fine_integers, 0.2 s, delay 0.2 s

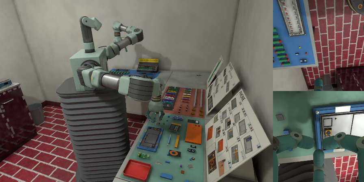R 398 -242 849, -4 -8 -100, -84 -54 7, 14, tips 0 -16 133, 12 7 132, -12 8 132. L 164 587 1123, 0 0 -100, 0 -100 0, 142, tips 0 82 147, 71 -41 147, -71 -41 147. Base. Camera 281 -1075 1450, 2 91 -42, 100 -4 -6
39774,-24215,84865,26842,-14618,25,1382,0,-1593,13264,1240,743,13209,-1219,757,13225,16425,58750,112294,31411,0,-27,14210,0,8201,14657,7110,-4106,14652,-7109,-4104,14653,0,0,0

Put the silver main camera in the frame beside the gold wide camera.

41575,-14856,84643,22615,-16634,901,2178,0,-1878,13258,1624,960,13219,-1622,1014,13240,16486,58870,112213,31389,0,-34,14210,0,8202,14656,7110,-4106,14652,-7111,-4105,14652,7,22,2
